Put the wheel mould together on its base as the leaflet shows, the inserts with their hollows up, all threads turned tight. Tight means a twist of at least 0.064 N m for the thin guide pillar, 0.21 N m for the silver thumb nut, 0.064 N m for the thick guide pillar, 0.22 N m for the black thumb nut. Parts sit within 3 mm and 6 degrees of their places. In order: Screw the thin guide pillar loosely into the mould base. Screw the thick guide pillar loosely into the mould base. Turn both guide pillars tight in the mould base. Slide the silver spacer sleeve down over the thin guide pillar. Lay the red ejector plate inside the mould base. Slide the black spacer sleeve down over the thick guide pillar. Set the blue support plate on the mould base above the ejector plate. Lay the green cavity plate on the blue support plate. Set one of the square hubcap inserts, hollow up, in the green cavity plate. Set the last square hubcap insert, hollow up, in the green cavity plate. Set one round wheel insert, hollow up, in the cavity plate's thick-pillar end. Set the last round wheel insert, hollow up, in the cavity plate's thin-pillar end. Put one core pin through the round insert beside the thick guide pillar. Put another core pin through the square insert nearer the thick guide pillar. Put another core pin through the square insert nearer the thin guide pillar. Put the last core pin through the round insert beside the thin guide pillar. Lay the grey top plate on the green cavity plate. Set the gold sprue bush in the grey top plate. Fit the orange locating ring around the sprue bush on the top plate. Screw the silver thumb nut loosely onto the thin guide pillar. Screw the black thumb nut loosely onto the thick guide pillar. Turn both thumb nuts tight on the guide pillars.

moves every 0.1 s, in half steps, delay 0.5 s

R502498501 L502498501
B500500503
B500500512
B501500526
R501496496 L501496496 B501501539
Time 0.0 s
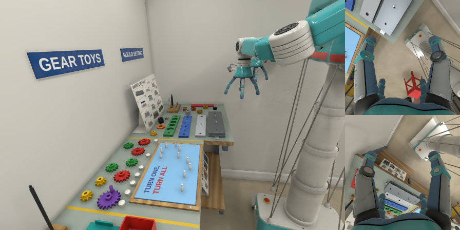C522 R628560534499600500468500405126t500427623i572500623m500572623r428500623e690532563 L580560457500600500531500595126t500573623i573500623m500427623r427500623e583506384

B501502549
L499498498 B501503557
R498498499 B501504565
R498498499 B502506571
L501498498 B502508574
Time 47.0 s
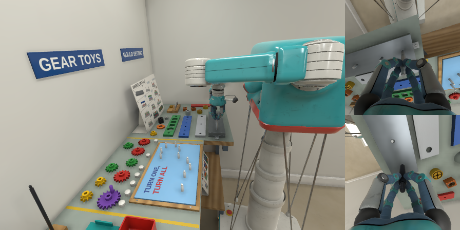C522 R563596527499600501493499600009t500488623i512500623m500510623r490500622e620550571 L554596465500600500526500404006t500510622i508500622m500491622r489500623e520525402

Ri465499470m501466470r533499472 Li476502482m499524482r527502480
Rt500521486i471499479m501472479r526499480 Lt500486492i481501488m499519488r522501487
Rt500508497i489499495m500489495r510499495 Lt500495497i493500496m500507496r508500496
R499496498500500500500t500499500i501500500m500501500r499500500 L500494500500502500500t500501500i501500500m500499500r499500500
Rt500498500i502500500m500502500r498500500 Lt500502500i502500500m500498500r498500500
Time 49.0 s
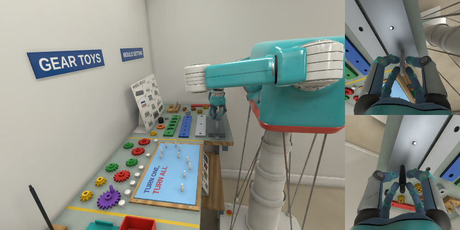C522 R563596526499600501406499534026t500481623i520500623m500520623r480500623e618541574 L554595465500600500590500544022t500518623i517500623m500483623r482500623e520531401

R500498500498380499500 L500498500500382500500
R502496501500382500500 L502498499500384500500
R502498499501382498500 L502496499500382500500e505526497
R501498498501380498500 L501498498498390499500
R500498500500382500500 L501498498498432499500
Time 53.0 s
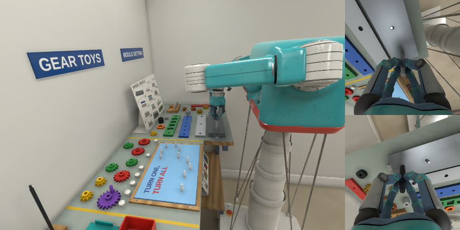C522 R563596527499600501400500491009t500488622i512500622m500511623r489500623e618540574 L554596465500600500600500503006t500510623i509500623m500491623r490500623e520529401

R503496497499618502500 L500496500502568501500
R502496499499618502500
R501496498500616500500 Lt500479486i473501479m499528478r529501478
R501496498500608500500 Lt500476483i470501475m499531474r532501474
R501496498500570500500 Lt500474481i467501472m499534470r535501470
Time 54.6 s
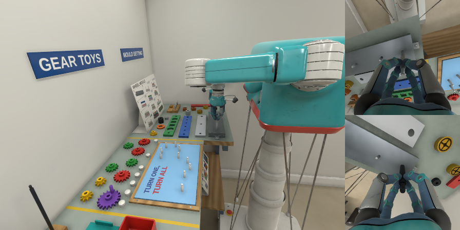C522 R563596527499600501547499588009t500488623i512500623m500511623r489500623e620553570 L554596465501600500532500405006t500510623i509500623m500491623r490500623e520525402

R501498498498388499500 L502498499500388500500t500504500i506500500r495500500e501516498
R502496499498382499500 L502498499500382500500t500502500i504500500r497500500
R502496499500382500500 L502498499500382500500i501500500
R500498500500382500500 L502498499501384498500
R500498500501382498500 L501500498501384498500
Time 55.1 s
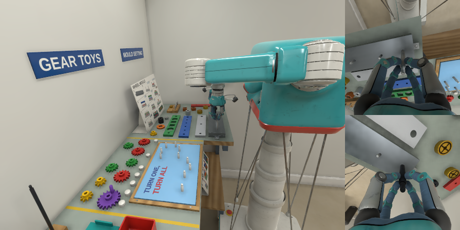C522 R563596527499600501524499597018t500483622i516500622m500515623r485500622e620550571 L554596465501600500554500416015t500515623i513500623m500487623r486500623e520526402

R500498500501382498500 L501498498498384499500
R502498499500382500500 L500496500498384499500
R502498501500382500500 L502498501500382500500
R500496500500380500500 L502498499500382500500
R500496500501382498500 L501498498500384500500
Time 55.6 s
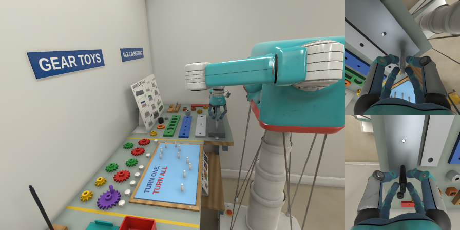C522 R563596526499600501425499566026t500481623i520500623m500520623r481500623e619543573 L554596465500600500600500509023t500518623i518500623m500482623r482500623e520530401

R502498499501382498500 L501498498500382500500e502522494
R502498499500382500500 L502498499500382500500
R502496501500382500500 L502498499500384500500
R500496500500380500500 L502498501500382500500
R501498498501382498500 L500498500500382500500
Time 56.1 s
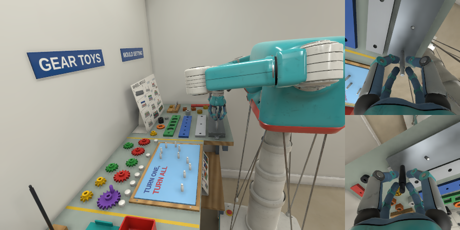C522 R563596526499600501407499463026t500481623i520500623m500520623r481500623e617538574 L554596465500600500539500592023t500518623i518500623m500482623r482500623e520533401

R501498498501382498500 L501498498500390500500
R500498500500382500500 L502498499500432500500
R502498501500382500500 L502498501500476500500
R502498499501382498500
R501496498501390498500
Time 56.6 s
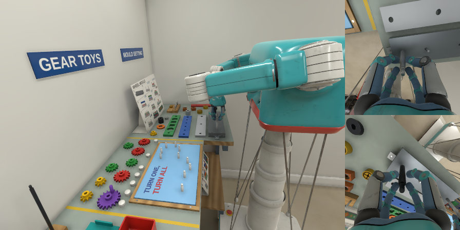C522 R563596526499600501491501400026t500481623i520500623m500520623r481500623e616534575 L554596465500600500436500577023t500518623i518500623m500482623r482500623e521538400

R500498500500430500500
R502498501
R502498501500496500500
hold
hold
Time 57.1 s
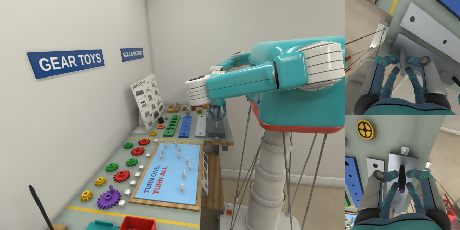C522 R563596526499600501584501446026t500481623i520500623m500520623r481500623e615531575 L554596465500600500410500544023t500518623i518500623m500482623r482500623e521540399

Rt500503500i496500500m500497500r504500500 Lt500496500i497500500m500505500r504500500
R502496499500502500500t500504500i495500500m500496500 L502496499500502500500t500495500i496500500
Rt500504500i495500500r505500500 Lt500495500i496500500m500506500r505500500
R502498501500500500500t500504500i495500500m500496500r505500500 L500498500500498500500t500495500i495500500m500506500r505500500
Rt500504500i495500500m500496500r505500500 L500498500500498500500t500495500i495500500m500506500r505500500
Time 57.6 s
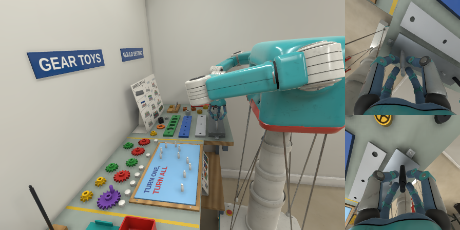C522 R563596526499600501594501465026t500481623i520500623m500520623r481500623e615530575 L554596465500600500410500544023t500518623i518500623m500482623r482500623e521540399

Rt500504500i495500500m500496500r505500500 L502498501500502500500t500495500i495500500m500506500r503500500
Rt500499500i499500499m500496500r501500499 L502498499500502500500t500500499i495500500m500501499r500500499
R501498498500506500500i500500499m500496500r500500499 L502498499500506500500t500494497i493500497m500510495r508500496
R501498498500546500500t500506497i490500495m500494497r509500496 L500500500500546500500t500483490i480500486m500524484r523500486
R500498500499592502500t500517491i475500486m500480487r524500486 L500498500500590500500t500478486i474500479m500530478r529500479
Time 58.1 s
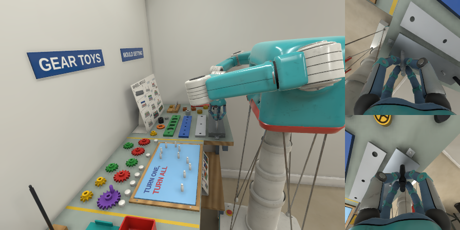C522 R563596526499600501594501465016t500485623i514500623m500515623r486500623e615530575 L554596465500600500410500544010t500512623i513500623m500488624r487500623e521540399

R502498501499614502500t500525484i465500473m500469474r534500474 L502496501500610500500i475500481r528500481
R502496501500616500500t500526482i463500469m500466471r536500470 L502496501502614501500t500480487r527500481
R502496499500616500500m500467472 L502496501502616501500m500528479e498488501
R502496499502618501500r535500470 L502496501501616502500
R502496499500616500500 L502496501499614502500
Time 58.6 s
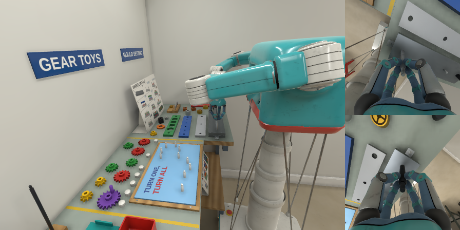C522 R563596526500600501583501444012t500487623i513500623m500512623r488500623e615531575 L554596465500600500424500564006t500510623i509500623m500491624r489500623e521538400

R502496499499618502500 L502496501500616500500
R504496499499618502500 L502496501500616500500
R502496499500618500500 L502496499502616501500
R502496499500616500500e507522498 L502496499502614501500t500479486i474500480m500530477r528500479
R502496499499616502500 L502496501500614500500
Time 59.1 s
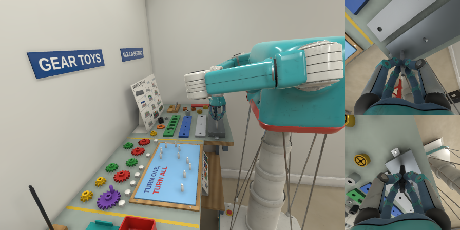C522 R563596526500600501489501401009t500488622i512500623m500511622r489500623e616534575 L554596465500600500519500598006t500510623i509500622m500491624r490500623e520533401

R504496499499616502500 L502496501499616502500
R502496499500616500500 L502496501501616502500
R502496499500618500500 L502496499502614501500
R502496499502616501500 L500496500500614500500t500478484i472500478m500531475r530500478e500498500
R502496499502616501500 L500496500499616502500t500476482i470500474m500534471r532500474
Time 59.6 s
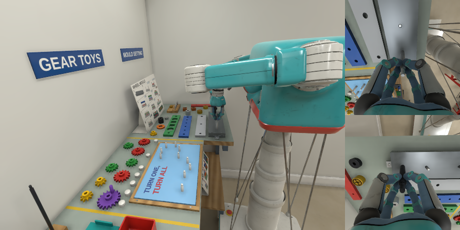C522 R563596527499600501407500463009t500488622i512500623m500511622r489500623e618539574 L554596465501600500595499531006t500510623i509500622m500491623r490500623e520529401

R502496499499616502500i464501469m500468473r535501469 L500496500499608502500t500473480i468500471m500536468r535500470
R502496499499618502500 L500496500500570500500
R502496499500618500500 L501496498500526500500t500473479i469500472m499534469
R501496498500618500500 Li470500474m499534469r536500469
R500496500502610501500
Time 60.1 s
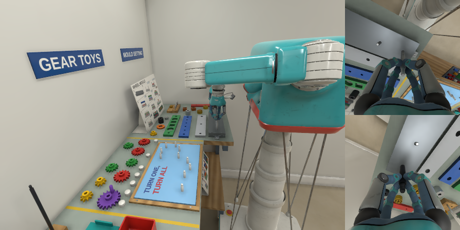C522 R563597527500600501424499565009t500488622i512500623m500511622r489500623e619544573 L554596465501600500573499431006t500510623i509500622m500491623r490500623e520527402

R500496500502572501500i463501469r534501470
Rt500523483i462501468m500466472r533501471 L496496499i471501474m499535468r537501468
Ri461501467r531502472 Lm499535468r537501468
Ri461502467r531502472 Lt499474480i471501475m498535469r537501468
Ri461502466r531502472 L496496499500506500500t499474480i471501475m498535469r537501468
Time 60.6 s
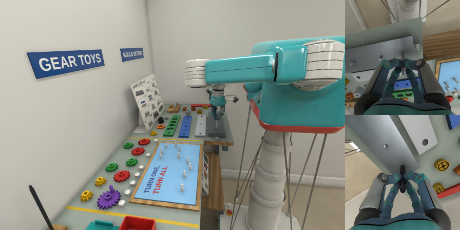C522 R564597526499600500521500598009t500490622i513500623m500512622r490500622e620551571 L554596465501600500539500408004t500509623i507500621m500492623r488500623e520526403

Ri461502466m501467472r531502472 L496496499500530500500t499474480i471501475m498535469r537501468
Ri461502466m501467472r531502472 L496496499499554502500t499474480i471501475m498535469r537501468
Ri461502466m501467472r531502472 L496496499501568502500t499474480i472501476m498534469r537501468
Ri461502466m501467472r531502472 L496496499500566500500t499473479i472501475m498534469r538501466
Ri461502466m501467473r531503473 L494496500500542500500t499474480i473501476m497534470r538501467
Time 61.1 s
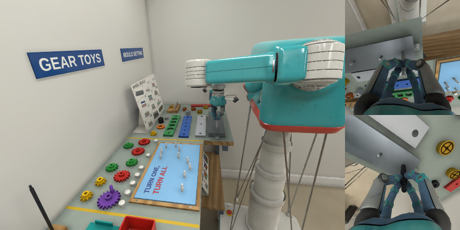C522 R564597526500600500540500592008t500490622i514500624m500512622r492500622e620552570 L554596465501600500539500408004t500509623i507500621m500492623r488500623e520526403

Ri460503466m502467473r531503473 Lt499474480i473501477m497534469r538501467
Rt501522484i460503466m502467473r531503473 L492496500501504502500t499474480i474501478m497533470r539501466
Rt501522484i460503466m502467473r531503473 Lt499474480i475501479m497532471r539501466
Rt501522484i460503465m502467472r531503473 L492496500500500500500t498474480i475501479m496532471r539501466
Rt501522484i460503465m502467472r531503473 Lt498474480i475501479m496533471r539501466
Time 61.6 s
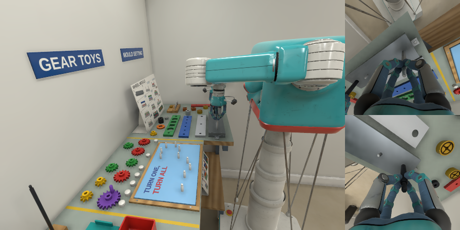C522 R564597526499600501540500592008t500490622i514500624m500512622r492500622e620552570 L555596465501600500491500400003t500509623i505500621m500493623r487500624e520525403

Rt501522484i460503465m502467472r531503473 Lt498474480i475501480m496533471r540501466
Rt501522484i460503465m502466472r531503474 Lt499479486i481501486m498526480r533501476
Rt501522484i460503464m503466471r531503473 L492496500499500502500t500493496i493500496m498510494r513501494
Rt501522484i460503464m503466471r531503473 Lt500501500i501500500m500499500r499500500
Rt501521484i460503464m503466471r530504474 Lt500502500i502500500m500499500r498500500
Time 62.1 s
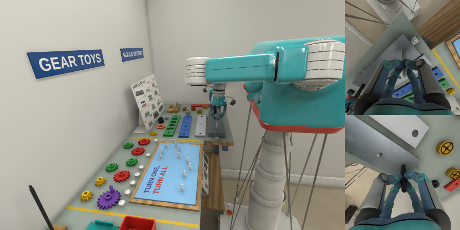C522 R564597526499600501540500592008t500490622i514500624m500512622r492500622e620552570 L555596465501600500487500401003t500509623i505500620m500493623r486500624e520525403

Rt501521484i460503464m503466471r530504474 L492496500500492500500t500503499i502500499m500498499r497500499
Rt501521485i460503464m503466471r530504474 L496498501500454500500t500503499i502500499m500497499r496500500
Rt501521485i460503464m503466471r530504474 L498498499500414500500t500505499i506500500m500492499
Rt501521485i460503464m503466471r530504475 L500498500500398500500t500504500i507500501m500492500r499500500
Rt501521485i460503464m503466471r530504475 L500498500501396498500i507500501m500495500r500500499
Rt501521485i460503463m503466471r530504475 L501498498501396498500i504500501
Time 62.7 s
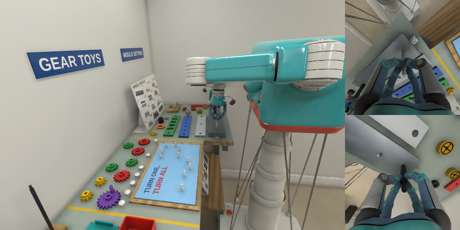C522 R564597526500600501540500592008t500490622i514500624m500512622r492500622e620552570 L554596465500600500487500401009t500513624i509500622m500490624r485500624e520524403

Rt501521485i460503463m503466470r530504475 L501498498500394500500
Rt501521485i460503463m503466470r530504475 L500498500498394499500
Rt501520486i460504463m504466471r530504476 L502498501498402499500
Rt501520486i460504463m504466471r529504476 L502498501500438500500
Rt501520486i460504463m504465471r529504476
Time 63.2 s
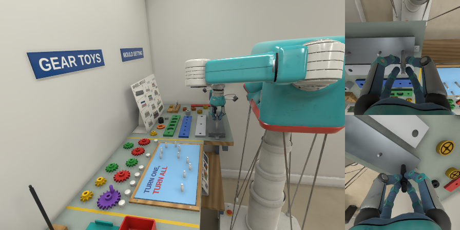C522 R564597526500600501540500592008t500490622i514500624m500512622r492500622e621552570 L554596465500600500570500429022t500518623i518500622m500483623r482500623e520526402

Rt501520486i460504463m504465471r529505476
Rt501520486i460504462m504465470r529505476 L501498498500500500500
Rt501520486i460504462m504465470r529505476
Rt501520486i460504462m504465470r529505476 Lt500497500i497500500m500503500r504500500
Rt502520486i460504462m504465470r529505476 Lt500496500i496500500m500504500r505500500
